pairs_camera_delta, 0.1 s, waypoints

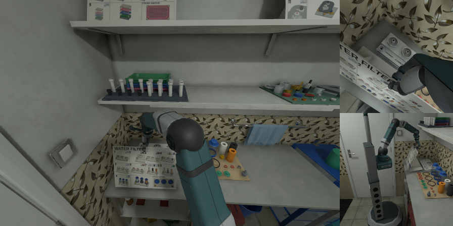R -162 235 737, -14 99 1, 6 0 100, 0, tips 16 38 124, 21 50 125, 8 51 124. Base. Camera 847, 0 -86 -50

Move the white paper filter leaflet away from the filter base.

position x=-12 y=+4 z=-30 rotation rx=+0.0 ry=+0.7 rz=+1.4 grip=+1 thumb thumb_x=+5 thumb_y=+32 thumb_z=-16 index index_x=-2 index_y=-20 index_z=-11 middle middle_x=-3 middle_y=-11 middle_z=-6 | base forward=+0 left=+0 turn_left=+0.0
